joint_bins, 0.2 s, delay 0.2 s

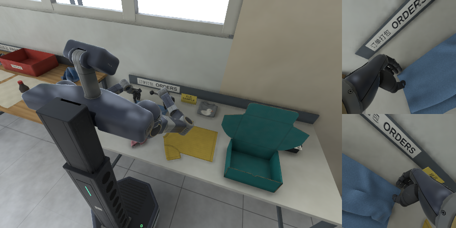R joints 25 57 -72 73 27 -68 46, 628 -106 28, 1 -1 -100, 100 0 1, 30, tips 15 25 124, 21 70 125, 4 69 126, -12 70 122, -28 72 109. L joints 31 50 -63 77 24 -69 33, 618 157 24, -1 0 -100, -100 1 1, 30, tips 15 -24 124, 21 -69 125, 4 -70 126, -13 -70 122, -27 -72 110. Torso joints 545. Base. Camera -417 -473 923, 72 22 -66, 33 -94 4

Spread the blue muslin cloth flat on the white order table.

128 126 127 126 126 131 128 80 128 128 128 128 128 128 128 128 128 128 128 128 128 128 128 128 126 127 126 127 131 128 80 128 128 128 128 128 128 128 128 128 128 128 128 128 128 128 128 128 128 128
